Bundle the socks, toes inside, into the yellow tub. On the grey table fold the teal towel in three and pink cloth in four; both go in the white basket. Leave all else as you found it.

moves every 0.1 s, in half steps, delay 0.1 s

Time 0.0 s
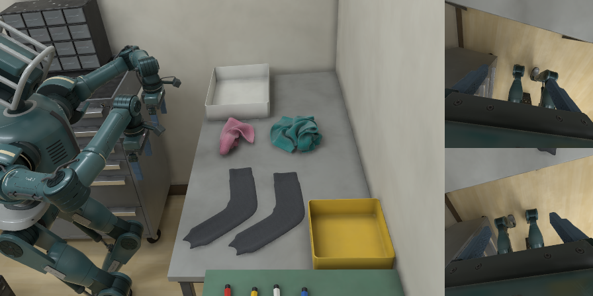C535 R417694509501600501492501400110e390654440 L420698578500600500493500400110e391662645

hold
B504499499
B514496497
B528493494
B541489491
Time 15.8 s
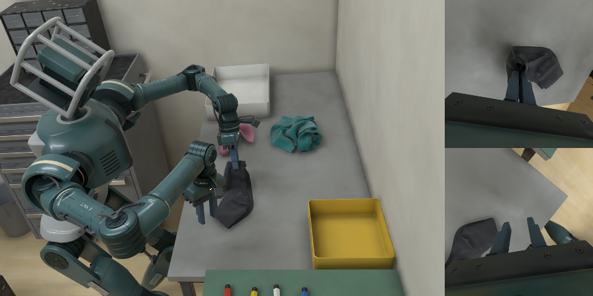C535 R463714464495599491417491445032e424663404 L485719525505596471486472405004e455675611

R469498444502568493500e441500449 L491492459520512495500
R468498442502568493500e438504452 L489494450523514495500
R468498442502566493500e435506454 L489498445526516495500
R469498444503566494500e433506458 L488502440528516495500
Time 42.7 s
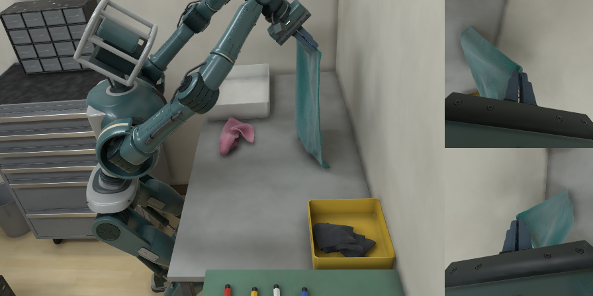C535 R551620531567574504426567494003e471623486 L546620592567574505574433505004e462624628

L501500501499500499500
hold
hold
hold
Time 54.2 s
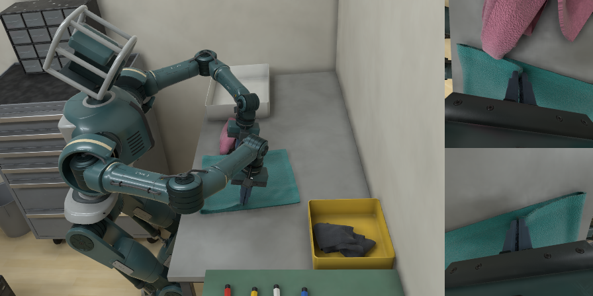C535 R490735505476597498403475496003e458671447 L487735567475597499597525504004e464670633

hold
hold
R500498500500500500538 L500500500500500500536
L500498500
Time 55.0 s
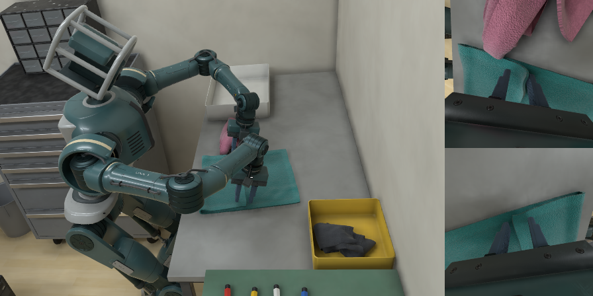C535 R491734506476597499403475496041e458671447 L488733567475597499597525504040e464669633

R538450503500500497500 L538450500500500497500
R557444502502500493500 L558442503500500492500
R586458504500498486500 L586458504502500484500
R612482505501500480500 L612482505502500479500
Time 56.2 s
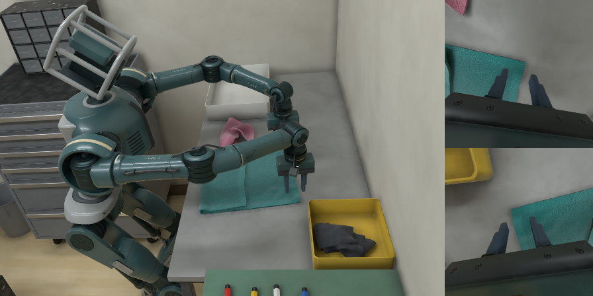C535 R532732508499600500400499496041e465672475 L530732569500600500600500504040e471670616

L500500500
hold
R499502499 L500504500
R497516500 L499516499
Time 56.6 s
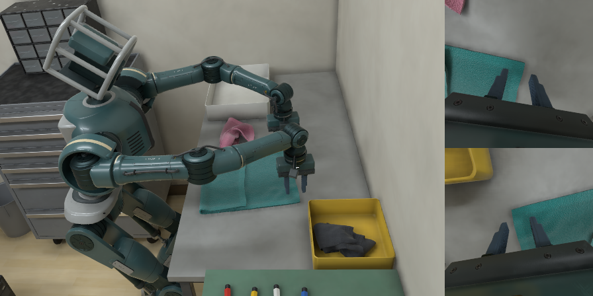C535 R532732508500600500400500496041e465672474 L530732569500600500600500504040e471670616

R497530500 L494530497
R497536500 L496534496e500508500
R499530501499498499500 L499530499
R499524501 L500524500
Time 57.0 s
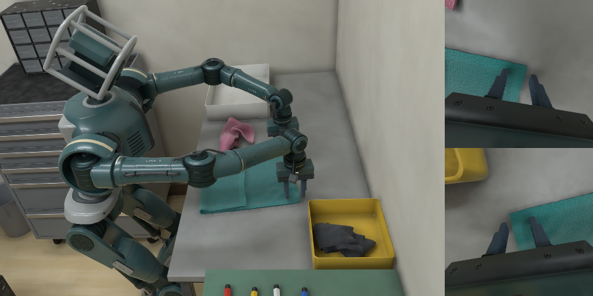C535 R532738508500600500400500495041e465675474 L529738568500600500600500504040e471672616

R499516501 L499520501499500501500
R500510500
L500512500
hold
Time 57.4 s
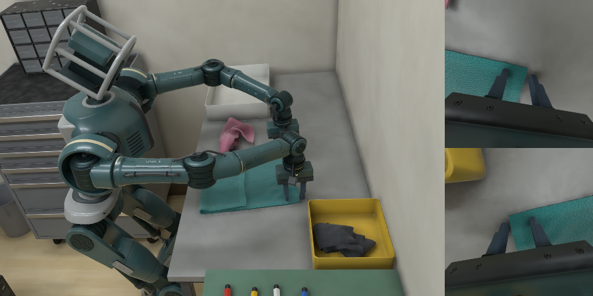C535 R532739508500600500400500495040e465676474 L529740568500600499600500504040e471673616

hold
R499510501500500500490 L497510500500500500460
R496510501500500500490 L494510500
R496510501500500500490 L496510501
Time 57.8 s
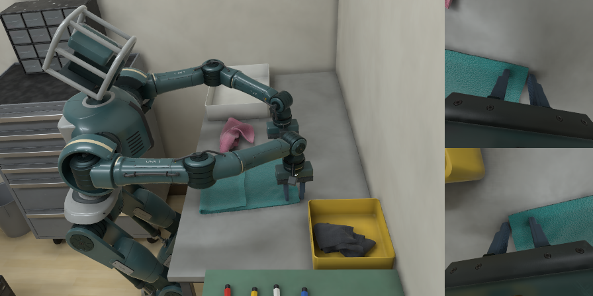C535 R531739508500600499400500495031e465676474 L528740568499600499600501504026e471673616

R499510499500500500490 L499510501501500499500
R497510500500502500490 L499508501
R499508499501502499490 L497508503
R497508500501500499491 L497508503
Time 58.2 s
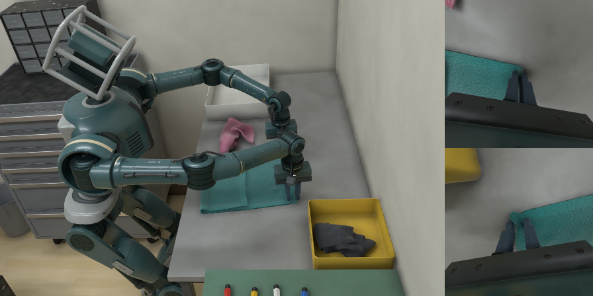C535 R530739508500600500400500496012e465676472 L528739568500600500600500504005e471673617

R497510497500500500494 L496508501
R499510499500500500495
hold
hold
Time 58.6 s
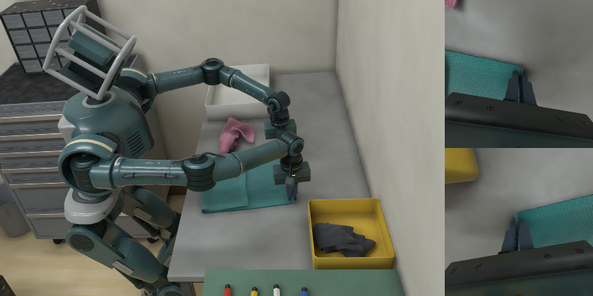C535 R529739508500600500400500495005e465676471 L527739568500600500600500504005e471673617

R496490498499500499500 L494488503
R490466498499500499490 L487466501500500500500
R477436499500500497500 L477436499500500497500
R463416499 L463414499
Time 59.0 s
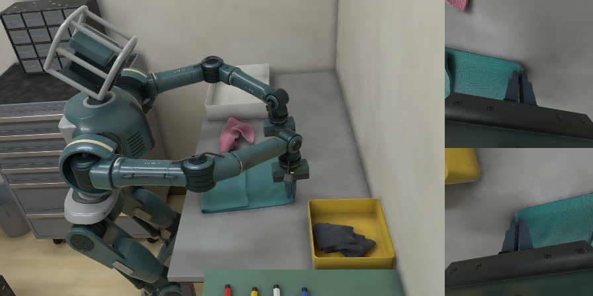C535 R527733508501600500400501495004e464671466 L525733568501600500600499504005e470669621

R442412497500500494500e481440433 L442410497500500494500
R424420498500500494500 L425420496500500494500
R407434497502500493500 L408434496502500493500
R397450498500500492500 L398448494500500492500
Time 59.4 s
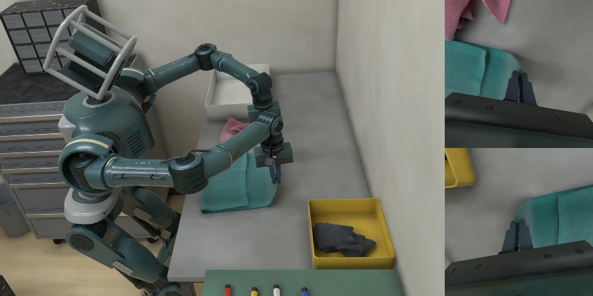C535 R512716507506600500400506495004e459660451 L510716567506600500600494504005e465660630

R390470497500500492500 L390468494500500492500
R387486497500500492500 L387484494500500492500e471478539
R387508497500500492500 L387504494500500492500
R388524498500500492500 L388522495500500492500
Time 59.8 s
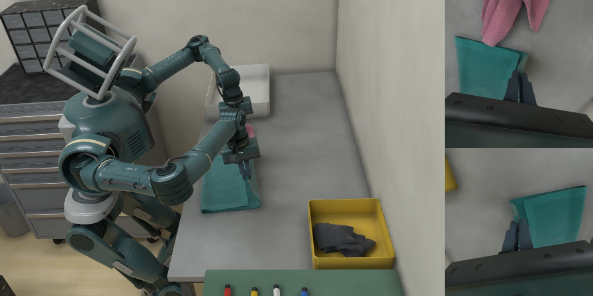C535 R489713506513599500401513495004e451657437 L487712566513599500599487504005e458656639

R395544497500500492500e474506464 L397544496502500493500
R405560499502500493500 L404560494502500493500
R426574498500500494500 L427574495500500494500
R446580498500500497500 L448578497500500497500
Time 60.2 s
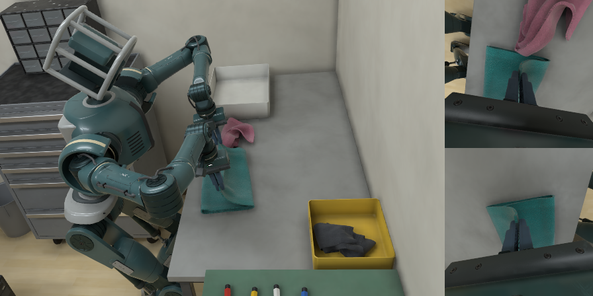C535 R470724506519598500402519495004e447660432 L467724566518598501598482504005e458660640

R466570499500500497500 L466570499500500497500
R480552499 L480552499
R492528500 L492528500
hold
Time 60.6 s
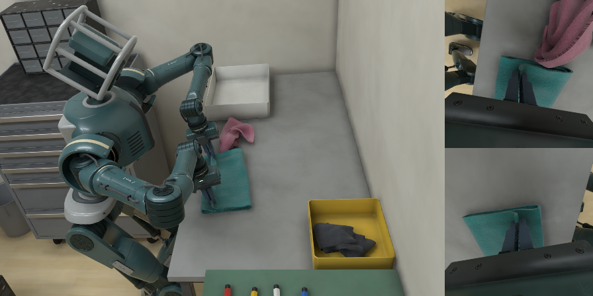C535 R465735505520598500402520495004e448667431 L462735566519598501598481504005e461666639

hold
hold
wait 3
R500498500500500500540 L500498500500500500540
R500498500500500500540 L500498500500500500540e500490497
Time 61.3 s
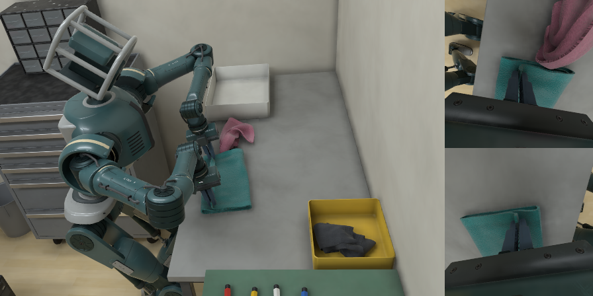C535 R465735505520598500402520495004e448667431 L462735565519598501598481504008e460666639

R501498499500500500540 L500498500500500500540
R500496500500500500540 L499496499500500500540
R494484500500500500540 L493484498500500500540
R486472502500500500536 L486472500
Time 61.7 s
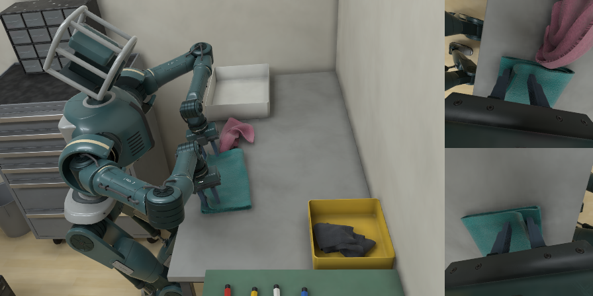C535 R465734505520598500402520495039e447666431 L462734565519598501598481504043e460664638

R483458505e497470500 L483458494
R486452511 L486454488
R492470521501502501500 L495474477
R499498528501502504500 L501502472500500503500
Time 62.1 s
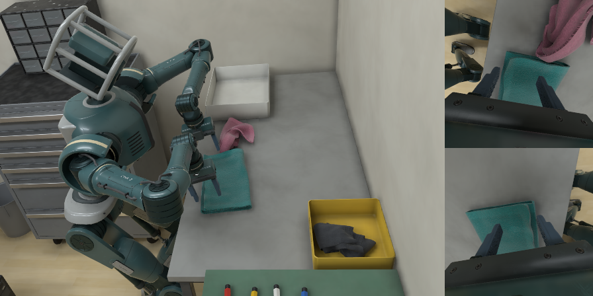C535 R462726507520598501402520495070e448661433 L459726564520598501598480504070e461659636

R502518526 L505520473
R502522517 L503526483
R501516507 L502518493
hold
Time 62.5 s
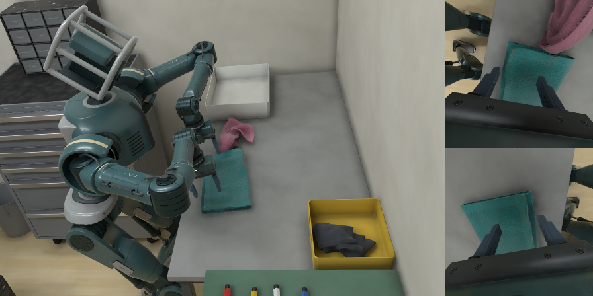C535 R462729511518598501402518496070e451663436 L460729559518598500598482504070e464662632

R500500503
hold
R500502500 L499504501
R496514493497500500500 L500516508504500502500
R493526484 L502528517
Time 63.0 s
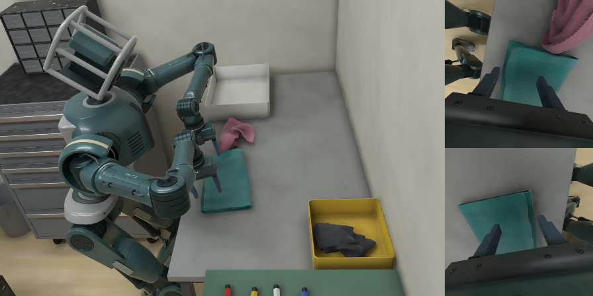C535 R462731511518598501402518496070e451664436 L460731560518598500598482504070e464663633

R493532484497500500500 L502534517
R496532490 L503532511
R497526497 L500526506
R499518499 L501518501
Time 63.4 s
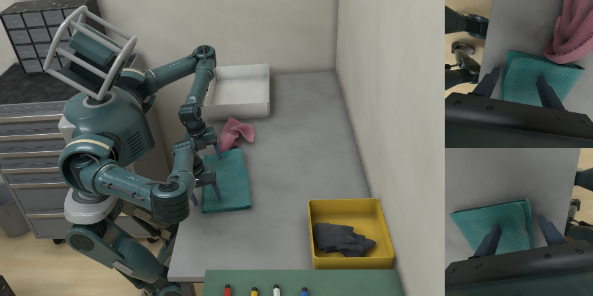C535 R461737509518598500402518496070e450667435 L460737562518598501598482504070e463667634

R499510499 L500510500
L500504500
hold
R500500500
hold
L500502500
L500504500
hold
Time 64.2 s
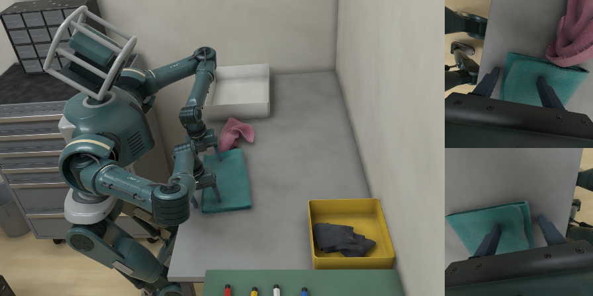C535 R461738509518598500402518496070e450668435 L460739562518598501598482504070e464668634

hold
L500506500
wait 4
R503502500499500501460 L503506500501500499460
R506504500499500501460 L506508500501500499460
R506506500500500500460 L508508500501500499460
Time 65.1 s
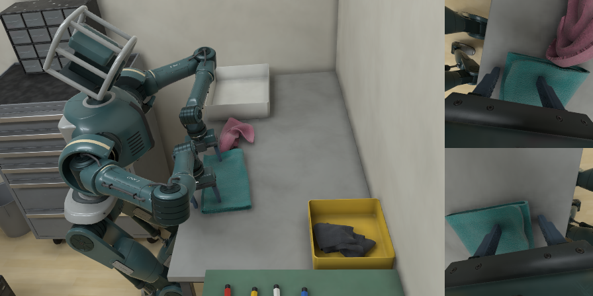C535 R461738509518598500402518496062e451668435 L460739562517599502598483504063e464668634

R506506500500500500460 L510508502500500497490
R504506499500500500490 L507508502500500500490
R504508499500500500490 L507508502500500500490
R503510500500500503490 L507510502500498500490
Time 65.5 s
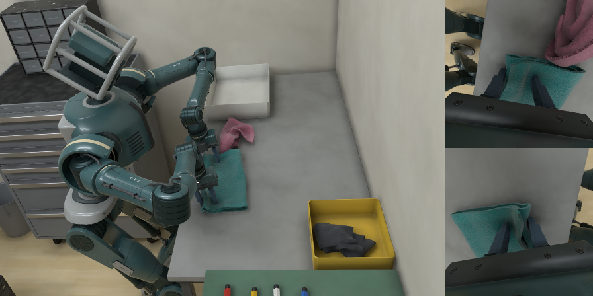C535 R462739509519598500402519496036e451668435 L461739562517599501599483503044e463668634

R506512500500500503490 L504510502500498500490
R501510499500500503490 L504510502500500500490
R504510499500500500490 L507510502501500501490
R504512499499500501490 L504508502501500501490
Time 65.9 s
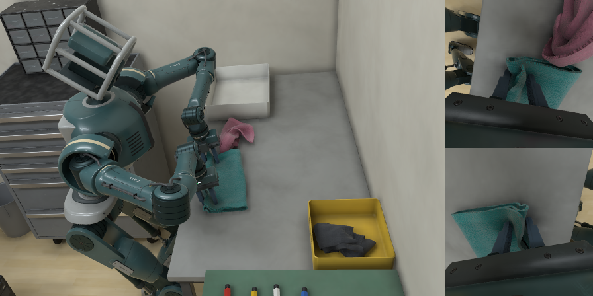C535 R463739509519598500402519496024e451668435 L463739562519598501598481504027e463668634

R501512499500500503490 L501510501501500501490
R501512499500500503490 L499510501500500503490
R501512499500500503492 L499510501501500504491
R501512499498500504492 L497510503501500504492
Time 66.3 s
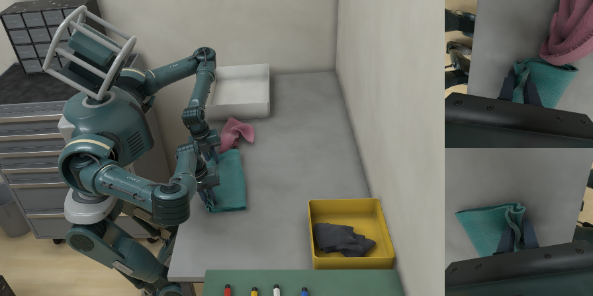C535 R464739509519598500402519496015e451668435 L464739562519598501598481504016e463668634

R501514499500500503493 L497510503501500504492
R501514499499500501493 L496512501501500504493
R503514497499500501493 L496512501501500504493
R503510497 L497508503
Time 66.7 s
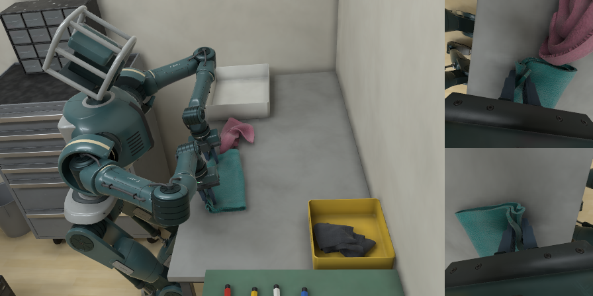C535 R463738509519598500402519496013e451668435 L464739562519598502598481504014e464668634

R507496502500502503500 L504494504500502503500
R514478506499506501500e505480506 L517474506500506503500
R526456516499512499494e512468522 L539450512500510500500
R536438524499516496495e515460530 L559434516499514499494
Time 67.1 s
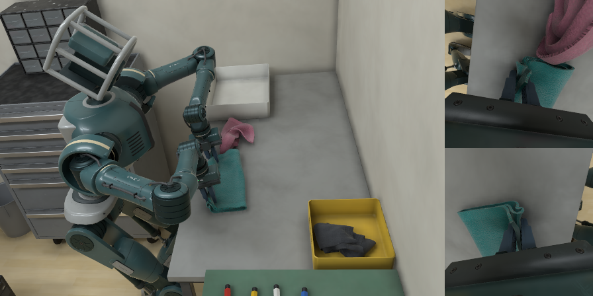C535 R465735510518598499402518498010e452665437 L466736563518598501598482501011e462665637

R544428532499520496495 L574428521500520497494
R551428537499522496500 L587430522499524496495
R557430540500524494500 L593430525499526496500
R557432540500526494500 L595432525500526494500
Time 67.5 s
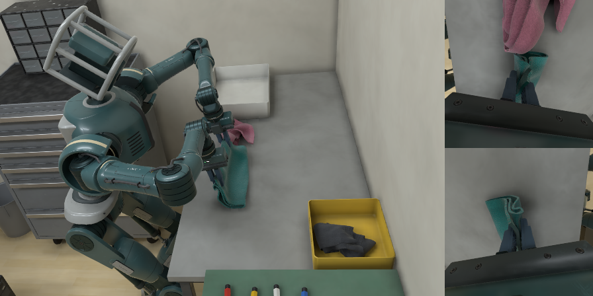C535 R475721517520598496403521512010e456657446 L482721567520598497597480488011e456659643

R555434538502526493500 L594432524500526494500e491478505
R555436538502526493500 L594436524500526494500e494480503
R558446541500528492500 L600446527500528492500e502486493
R562456546500528492500 L605460527500530492500
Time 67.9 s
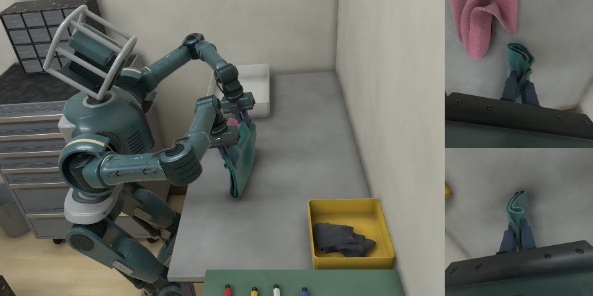C535 R486707525523597492408524530010e459650457 L502707572522597494593477471011e455656643

R564464547500530492500 L611466530500530492500
R565468546502530490500 L611468530502530490500
R565470546502530490500 L610470529502532490500
R565468546503530489500 L610472529502532490500
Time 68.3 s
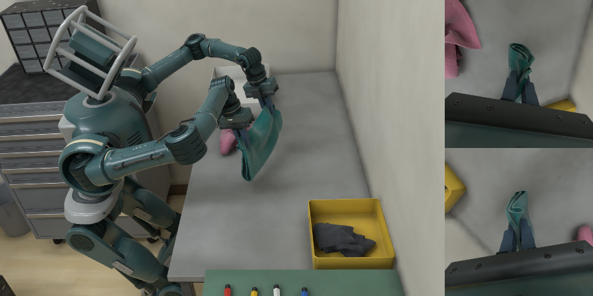C535 R499699535526596488417529548010e461648472 L525699578526596489583472452011e459656638

R560470543502528490500 L603474527502528490500
R554474537502524490500 L591476524502524490500
R543480528502518490500 L572482518502520490500
R531486521502514493500 L549488511502514493500
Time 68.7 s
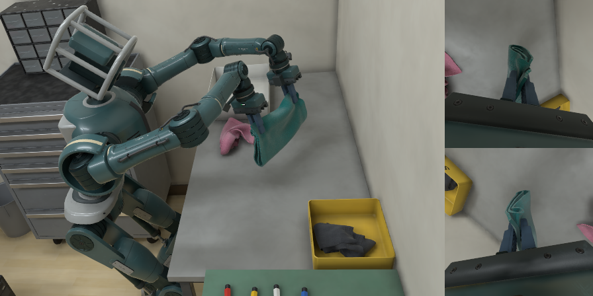C535 R511693544529594484429532563010e461647487 L546694584528595484571468437011e465656628

R515492510 L527494505502508496500
hold
hold
hold
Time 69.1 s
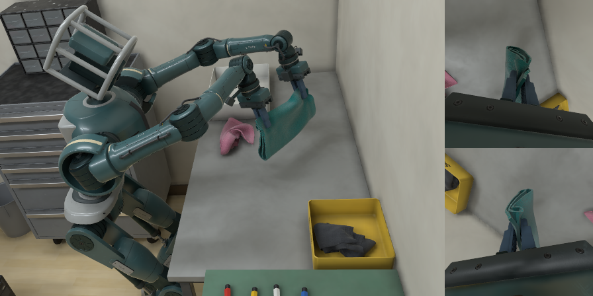C535 R514692546530594483433533566010e461647489 L550692584530594483568467434011e467656625

R500500500
hold
hold
hold
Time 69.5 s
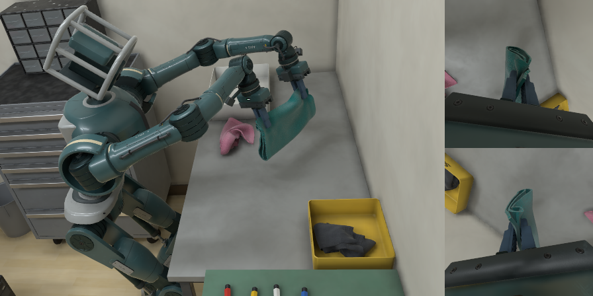C535 R514692546530594483433533566010e461647489 L550692585530594483568467434011e467656625

hold
L500500500501502499500
hold
hold
